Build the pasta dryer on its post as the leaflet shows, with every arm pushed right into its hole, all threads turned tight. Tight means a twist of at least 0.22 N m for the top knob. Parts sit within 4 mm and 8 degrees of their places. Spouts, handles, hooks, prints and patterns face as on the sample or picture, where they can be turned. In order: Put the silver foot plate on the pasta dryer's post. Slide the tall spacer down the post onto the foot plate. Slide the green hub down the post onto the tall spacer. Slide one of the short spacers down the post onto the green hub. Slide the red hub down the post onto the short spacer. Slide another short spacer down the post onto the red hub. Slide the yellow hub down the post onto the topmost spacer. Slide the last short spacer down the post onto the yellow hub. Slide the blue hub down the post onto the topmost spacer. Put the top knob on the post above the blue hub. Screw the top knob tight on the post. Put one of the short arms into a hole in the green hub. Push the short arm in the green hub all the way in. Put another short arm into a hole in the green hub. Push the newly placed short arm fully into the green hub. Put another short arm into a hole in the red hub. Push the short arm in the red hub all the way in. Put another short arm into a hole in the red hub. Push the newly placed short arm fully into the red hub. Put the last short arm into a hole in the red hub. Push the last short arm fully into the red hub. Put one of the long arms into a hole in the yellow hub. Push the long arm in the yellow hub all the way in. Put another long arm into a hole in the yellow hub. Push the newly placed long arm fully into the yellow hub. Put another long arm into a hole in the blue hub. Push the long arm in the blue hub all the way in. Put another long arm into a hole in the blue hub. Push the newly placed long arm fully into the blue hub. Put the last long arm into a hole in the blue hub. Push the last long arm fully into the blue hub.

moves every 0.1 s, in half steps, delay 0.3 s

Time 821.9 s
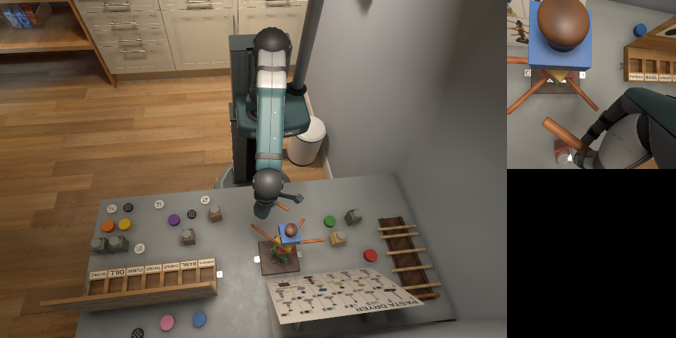C559 R523708341534572560455569443001t515534624i517555625m507545563e515613408

R545496517500462496500t503512496
R545498517499462496500
R545500517499462496500
R545500517499460496500
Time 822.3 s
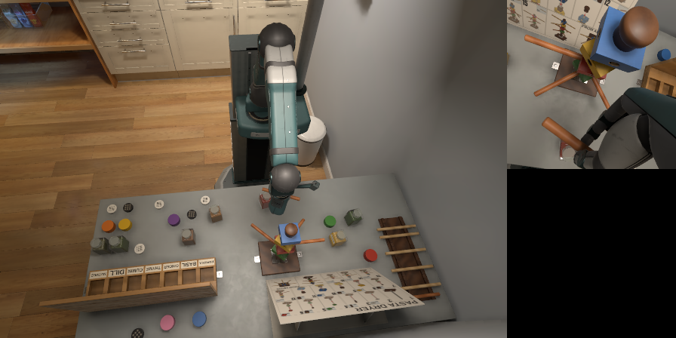C559 R531706345519572567474569433001t515534624i517555625m507545563e519612411

R545500517501462497500
R545500517501462497500
R545500517499462496500
R543500518499462496500
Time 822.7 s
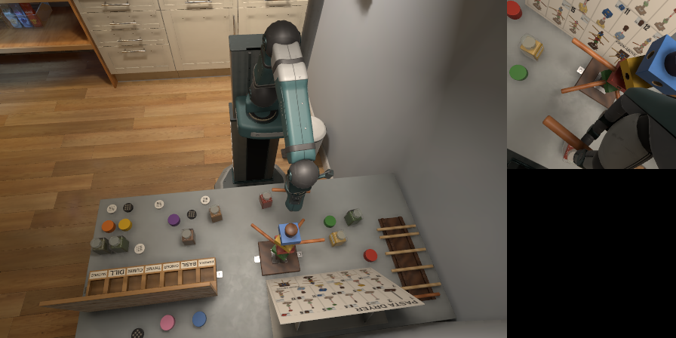C559 R540706349501572569495569428001t515534624i517556625m507545563e522612413

R543498518499462498500
R544500515501462497500
R544500515501460497500
R543500518499460498500
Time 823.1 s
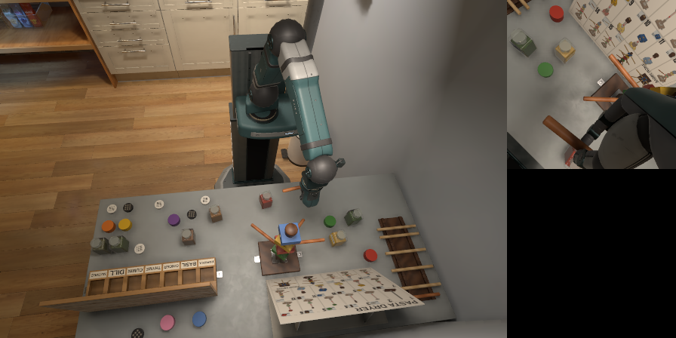C559 R549706353484572567516569429001t515534624i517556625m507545563e526611414

R544498520499462496500
R544498520499462498500
R543500518501462497500
R543500518501462497500
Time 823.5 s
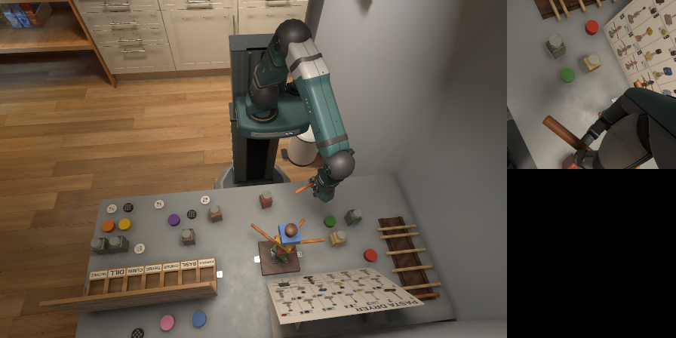C559 R558706356467573560537568437001t515534624i517556625m507545563e529612415

R543500518499462498500
R544500520499462496500
R544500520499462498500
R543500518501462497500
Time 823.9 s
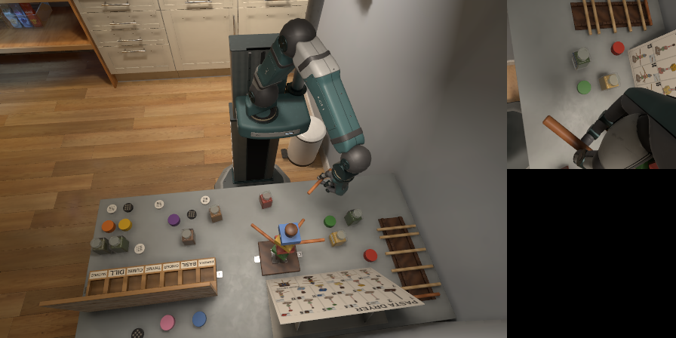C559 R567706359453573549554568450001t515534624i517556625m507545563e533612416

R543500518501462497500
R544500520501462497500
R544498520501462497500
R544498520501460497500
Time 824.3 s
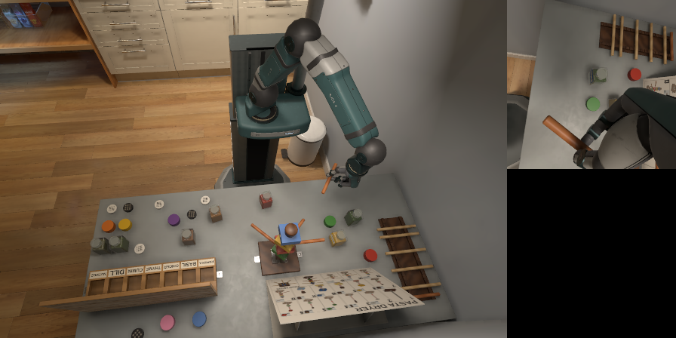C559 R576706363443574535567567467001t515534624i517556625m507545563e537612417

R542500520501460497500
R543500522499462498500
R543500522499462496500
R544500520501462497500
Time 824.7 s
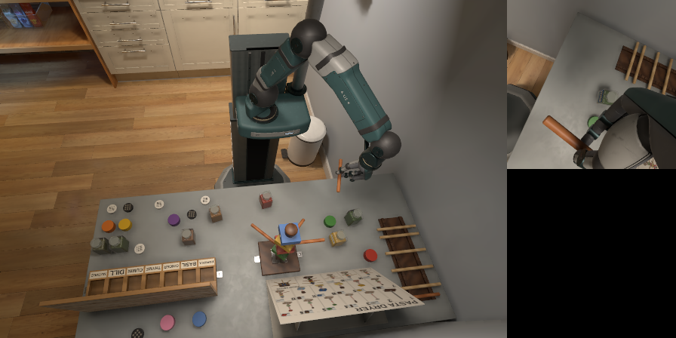C559 R585706366437575518574566487001t515534624i517556625m507545563e541613418

R544500520501462497500
R544500520501462497500
R544502520501462497500
R543504518501462497500
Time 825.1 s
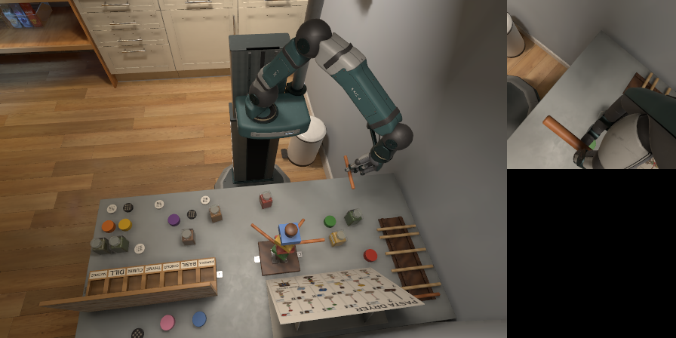C559 R594706370435576501576564508001t515534624i517556625m507545563e545614420

R544508515501462497500
R546512512501460497500
R547516510501460497500
R547522505501462497500
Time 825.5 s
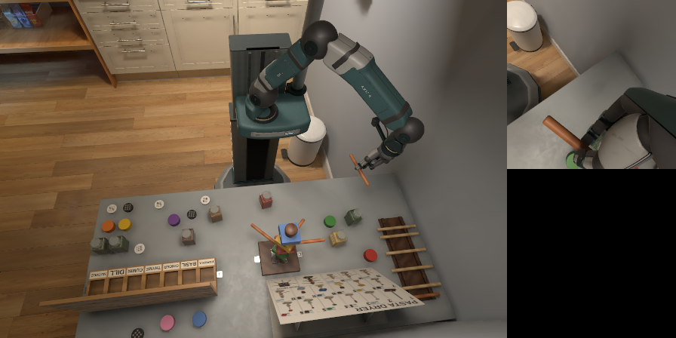C559 R604706373439577483572563529001t515534624i517556625m507545563e550616421

R548530501501462497500
R544532498500464496500
R529522497499476498500
R510508498
